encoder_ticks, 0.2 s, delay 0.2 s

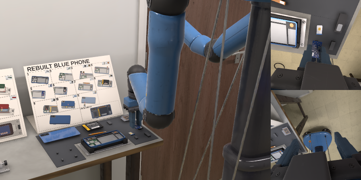R joints -15 42 72 0 -114 15, 634 -68 256, 0 0 -100, 0 -100 0, 94. L joints -9 -3 104 0 -101 18, 412 164 70, 0 -1 -100, 17 -99 1, 22. Torso joints 830. Base. Camera -828 669 764, 86 -35 -37, -36 -93 3
1878,2520,2869,2048,754,2218,94,1951,2013,3234,2052,898,2258,22,830,0,0,2048

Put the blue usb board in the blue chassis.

1878,2520,2870,2048,754,2218,94,2075,1997,3226,2048,921,2130,19,830,0,0,2048
